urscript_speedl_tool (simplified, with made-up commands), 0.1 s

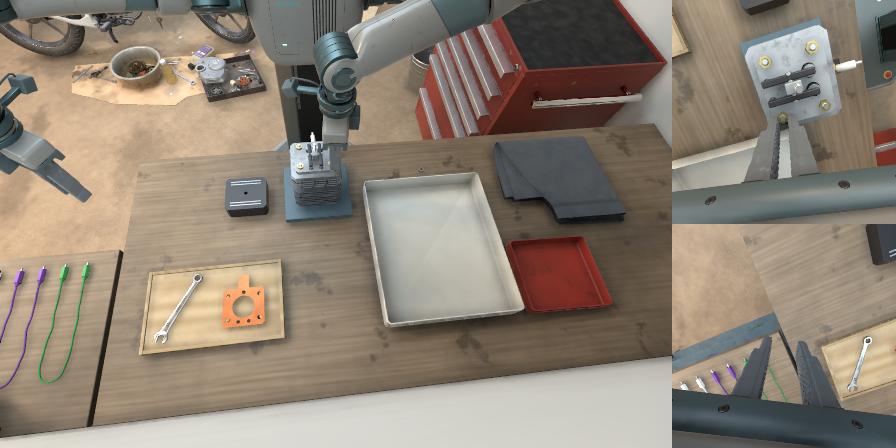R -514 586 356, 0 100 0, 91 0 -41, 33. L 11 628 468, 0 100 0, 3 0 100, 12. Base. Camera 813, 2 90 44, 100 -2 0

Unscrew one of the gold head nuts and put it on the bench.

right: speedl(in_tool([0.000, 0.000, 0.000, 0.00, 0.00, 0.00]), a=5)
right: rq_move(189)
left: speedl(in_tool([0.002, 0.016, -0.001, 0.03, 0.01, -2.12]), a=5)
left: rq_move(255)
set_base([0.000, 0.000, 0.00])
